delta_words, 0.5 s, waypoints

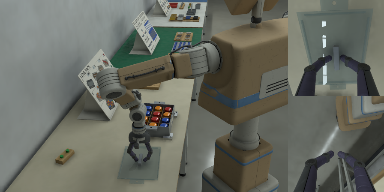R 559 837 1555, -1 100 0, -95 -1 -31, 8, tips 0 -13 146, 0 12 146. L -50 908 1148, 0 100 0, -99 0 10, 21, tips 0 19 146, 0 -18 147. Base. Camera 933, -2 46 89, 100 4 0

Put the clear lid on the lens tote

R right 0 tipaway 0 open 1i500500500 L left 1 down 1 tipaway 0 close 8t500496500i500504500
